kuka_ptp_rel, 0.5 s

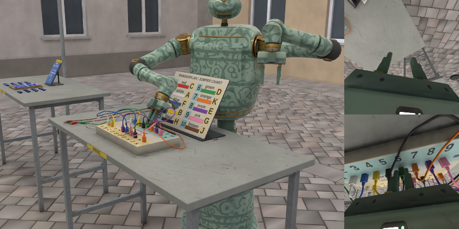R joints 72 30 -93 104 66 -103 131, 514 -143 921, 52 -18 -83, 32 95 0, 14. L joints 86 81 -62 126 137 -128 110, 371 379 1146, 16 5 -99, -35 94 -1, 50. Torso joints 382. Base. Camera 1866 925 1395, -80 -55 -24, -57 82 -1

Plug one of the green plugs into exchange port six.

R: PTP_REL {A1 -0.69, A2 -0.25, A3 -0.08, A4 -1.16, A5 -1.14, A6 1.22, A7 -0.79}
R: GRIP(0.0)
L: PTP_REL {A1 0.09, A2 -0.23, A3 -0.04, A4 -0.21, A5 0.10, A6 -0.22, A7 0.14}
